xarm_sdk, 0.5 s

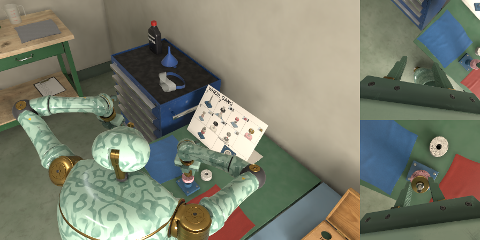R 437 -67 935, 21 3 -98, 13 -99 -1, 39. L 407 280 1100, 33 -1 -94, 0 -100 1, 60. Base. Camera -341 -386 2050, 66 31 -68, 42 -91 0
right.set_servo_cartesian([436.8, -66.6, 935.1, -179.6, -12.2, 7.3])
right.set_gripper_position(302)
left.set_servo_cartesian([407.0, 280.4, 1099.8, 179.6, -19.2, 0.1])
left.set_gripper_position(465)
base.move(0.0, 0.0, 0.0)

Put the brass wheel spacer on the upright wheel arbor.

right.set_servo_cartesian([436.8, -66.5, 913.3, -179.4, -12.6, 7.3])
right.set_gripper_position(418)
left.set_servo_cartesian([407.1, 280.6, 1099.5, 179.6, -19.2, 0.1])
base.move(0.0, -0.1, 0.0)
